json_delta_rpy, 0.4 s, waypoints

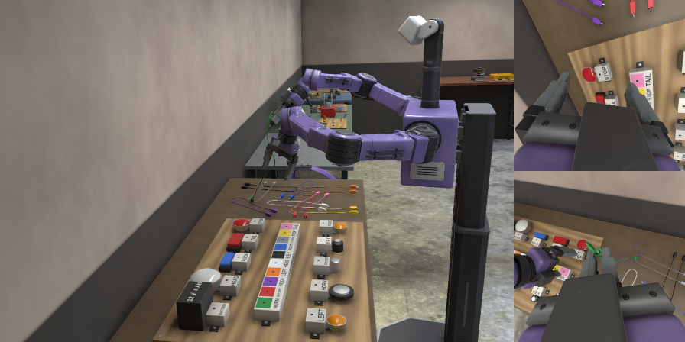R 609 43 392, 61 43 -67, 58 -82 0, 12. L 563 182 231, 33 -7 -94, -89 31 -34, 94. Base. Camera 38 1803 749, 33 -90 -29, -94 -34 -4

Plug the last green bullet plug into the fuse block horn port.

{"right": {"position": {"x": -115.1, "y": 13.7, "z": -76.1}, "rotation": {"roll": -3.6, "pitch": 4.6, "yaw": 2.0}, "grip": 0.00}, "left": {"position": {"x": 33.6, "y": -26.9, "z": -15.6}, "rotation": {"roll": 11.9, "pitch": -6.0, "yaw": -24.4}}, "base": {"forward": 0.2, "left": 0.0, "turn_left": 0.0}}
